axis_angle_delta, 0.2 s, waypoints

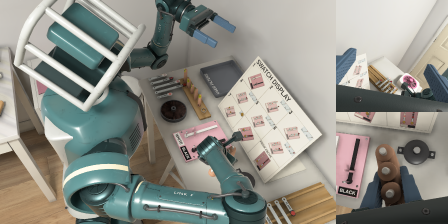R 431 -19 955, 43 30 -85, 56 -83 -1, 27. L 421 184 1326, 70 -70 -16, -68 -71 17, 110. Base. Camera 147 -567 1930, 9 62 -78, 99 -14 0

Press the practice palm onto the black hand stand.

right position: 0.9 -0.7 -0.1; rotation: 0.00 0.00 1.00 17.7; gripper: 0.0
left position: 0.0 0.0 0.0
base: -0.1 0.0 0.0
